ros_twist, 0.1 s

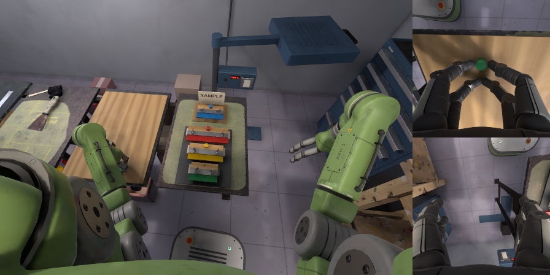R 433 -310 204, 0 0 -100, 0 100 0, 126, tips 18 -74 147, 18 74 147, -18 74 147, -18 -74 147. L 353 440 24, 0 0 -100, -7 100 0, 21, tips 18 18 146, 18 -19 146, -18 -6 147, -18 8 147. Base. Camera 100 12 779, 52 9 -85, 17 -99 0

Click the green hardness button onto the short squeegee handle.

right_twist: {linear: {x: 0.000, y: 0.000, z: 0.000}, angular: {x: 0.00, y: 0.00, z: 0.00}}
right_gripper: {position: 0.126}
right_thumb: {thumb_x: 0.000, thumb_y: 0.000, thumb_z: 0.000}
right_index: {index_x: 0.000, index_y: 0.000, index_z: 0.000}
right_middle: {middle_x: 0.000, middle_y: 0.000, middle_z: 0.000}
right_ring: {ring_x: 0.000, ring_y: 0.000, ring_z: 0.000}
left_twist: {linear: {x: 0.005, y: -0.003, z: 0.098}, angular: {x: 0.00, y: 0.00, z: 0.00}}
left_gripper: {position: 0.007}
left_thumb: {thumb_x: 0.000, thumb_y: -0.012, thumb_z: 0.000}
left_index: {index_x: 0.000, index_y: 0.011, index_z: 0.000}
left_middle: {middle_x: 0.000, middle_y: -0.012, middle_z: 0.002}
left_ring: {ring_x: 0.000, ring_y: -0.010, ring_z: 0.002}
cmd_vel: {linear: {x: 0.000, y: 0.000}, angular: {z: 0.00}}
